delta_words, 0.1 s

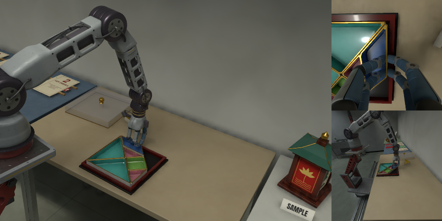R -48 987 1364, -2 100 -2, 52 3 86, 0, tips 19 -6 146, 18 6 146, -18 6 146, -18 -7 146. Base. Camera 1027, 5 51 86, 100 -9 0

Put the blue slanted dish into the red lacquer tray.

R left 1 down 3 away 1 tipaway 0t500527482i500462472m500462472r500538472 B500500500
